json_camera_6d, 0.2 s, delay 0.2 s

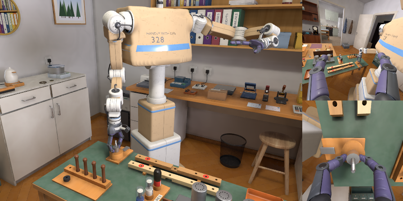R -180 243 1138, -2 95 33, -52 27 -81, 26, tips 0 -21 145, 0 21 147. L 482 -279 1162, -84 23 -49, -54 -48 69, 126, tips 0 75 146, 0 -74 147. Base. Camera 666, 1 -95 -33
{"right": {"position": [-0.180, 0.243, 1.138], "rotation": [0.856, 0.182, -0.484, -0.517, 0.271, -0.812], "gripper": 0.026, "thumb": [0.000, -0.021, 0.145], "index": [0.000, 0.021, 0.147]}, "left": {"position": [0.482, -0.279, 1.162], "rotation": [0.078, -0.846, -0.528, -0.537, -0.482, 0.693], "gripper": 0.126, "thumb": [0.000, 0.075, 0.146], "index": [0.000, -0.074, 0.147]}, "base": [0.000, 0.000, 0.000]}

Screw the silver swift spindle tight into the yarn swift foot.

{"right": {"position": [-0.178, 0.243, 1.137], "rotation": [0.974, -0.056, 0.221, 0.227, 0.314, -0.922], "gripper": 0.034, "thumb": [0.000, -0.025, 0.145], "index": [0.000, 0.026, 0.147]}, "left": {"position": [0.482, -0.279, 1.162], "rotation": [0.077, -0.846, -0.528, -0.537, -0.481, 0.693], "gripper": 0.126, "thumb": [0.000, 0.075, 0.146], "index": [0.000, -0.074, 0.147]}, "base": [0.000, 0.000, 0.000]}
